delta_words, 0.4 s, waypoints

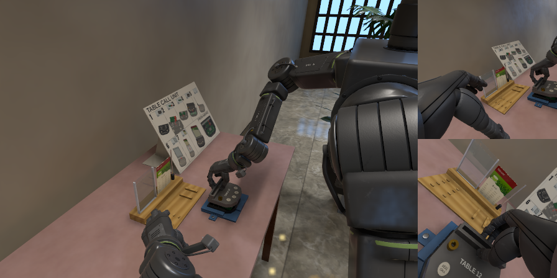R 32 564 714, -6 100 3, -91 -7 42, 14, tips 12 24 104, 20 51 105, 4 51 105, -9 36 47, -18 35 42. L -70 448 409, 22 78 58, 59 36 -72, 81, tips 13 10 103, 18 -89 104, 3 -89 105, -11 -90 102, -24 -88 86. Base. Camera 630, 0 47 88, 100 0 0

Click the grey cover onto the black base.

R left 1 down 4 tipnear 1 close 14t503527488i497486495m501486494r500500500l500500500 L right 0 B500500500
